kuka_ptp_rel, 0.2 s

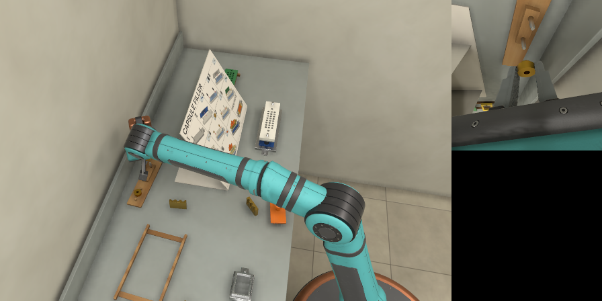R joints 30 17 80 -24 65 56, 753 -491 119, 9 -48 -87, 98 20 -1, 23. Base. Camera 550 377 1185, -4 -64 -77, -100 6 1

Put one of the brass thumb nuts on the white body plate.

PTP_REL {A1 -1.27, A2 -4.90, A3 5.72, A4 1.27, A5 -2.59, A6 -3.47}
GRIP(12.9)
